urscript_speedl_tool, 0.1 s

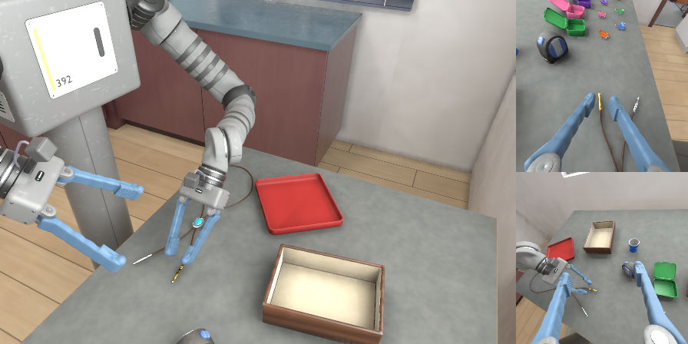R -204 436 435, 76 64 10, 3 12 -99, 124. L -161 643 557, -36 70 -61, -86 0 51, 28. Camera 692, 1 60 80, 100 -1 0

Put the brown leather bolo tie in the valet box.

speedl(in_tool([0.000, 0.000, 0.000, 0.00, 0.00, 0.00]), a=5) # right
rq_move(0) # right
speedl(in_tool([0.000, 0.000, 0.000, 0.00, 0.00, 0.00]), a=5) # left
rq_move(198) # left
